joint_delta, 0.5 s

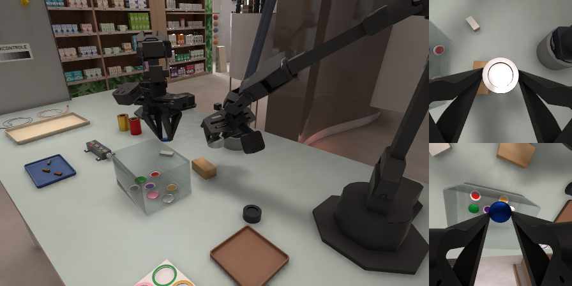R joints 64 44 38 1 90 46, 303 52 142, 4 13 -99, -32 94 11, 31. L joints 70 -3 127 30 27 134, 156 80 98, -3 -57 -82, -100 5 0, 48. Camera 567 577 415, -56 -69 -45, -78 63 0

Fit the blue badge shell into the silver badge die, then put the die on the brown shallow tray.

R534404661563350181496 L459353615414492635496
